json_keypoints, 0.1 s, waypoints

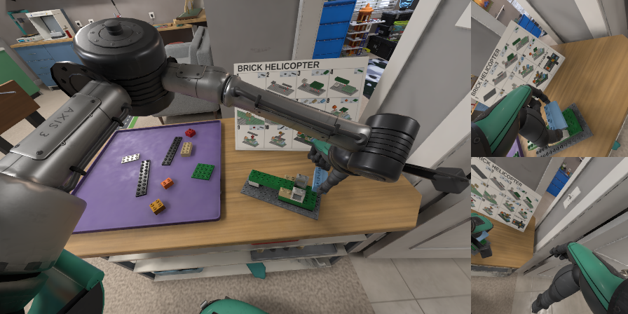R 390 -303 357, 0 0 -100, 100 -1 0, 96, tips 15 -12 123, 21 106 124, 4 106 125, -13 107 122, -28 104 102. L 481 -45 115, 1 19 -98, -100 3 0, 38, tips 17 -11 125, 16 -83 125, 7 -45 63, -11 -43 56, -22 -42 51. Base. Camera 180 32 460, 63 30 -71, 36 -93 -8
{"right": {"points": [390.4, -303.6, 476.7, 332.0, -302.5, 356.9, 448.0, -303.8, 356.5], "thumb": [15.0, -12.0, 123.1], "index": [21.1, 105.7, 124.2], "middle": [4.0, 106.3, 125.3], "ring": [-12.5, 106.7, 121.6], "little": [-28.2, 104.4, 102.2]}, "left": {"points": [479.9, -67.6, 232.6, 452.1, -44.0, 114.7, 509.8, -45.9, 114.9], "thumb": [16.9, -11.1, 124.5], "index": [16.2, -82.7, 125.4], "middle": [6.6, -44.8, 62.6], "ring": [-10.6, -42.8, 55.9], "little": [-22.1, -41.8, 50.8]}, "base": [0.0, 0.0, 0.000]}

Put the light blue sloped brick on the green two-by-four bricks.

{"right": {"points": [390.1, -303.2, 477.2, 332.0, -303.1, 357.3, 448.0, -303.2, 357.2]}, "left": {"points": [479.5, -66.8, 201.1, 459.3, -43.3, 83.2, 502.1, -44.7, 83.4], "thumb": [20.1, -51.3, 114.3], "index": [19.5, -43.6, 114.4], "middle": [6.6, -44.9, 62.5], "ring": [-10.3, -42.7, 56.1], "little": [-21.4, -41.0, 51.4]}, "base": [-0.3, 0.0, 0.000]}
